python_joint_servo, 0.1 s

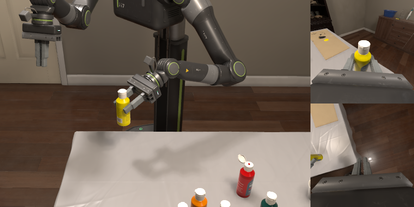R joints 73 -20 57 3 -106 2, 648 122 1068, 28 18 -94, 54 -84 0, 7. L joints -7 41 124 20 -42 23, 522 361 956, 94 -8 -34, -9 -100 0, 41. Torso joints 715. Camera 1137 1095 1575, -61 -58 -54, -70 72 1
right.servo_j([1.276, -0.345, 0.999, 0.046, -1.843, 0.028])
right.gripper.move(0.007)
left.servo_j([-0.125, 0.708, 2.173, 0.347, -0.735, 0.401])
left.gripper.move(0.041)
torso.move(0.715)

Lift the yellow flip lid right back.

right.servo_j([1.243, -0.338, 1.046, 0.092, -1.789, -0.098])
right.gripper.move(0.000)
left.servo_j([0.001, 0.626, 2.117, 0.579, -0.789, 0.113])
left.gripper.move(0.032)
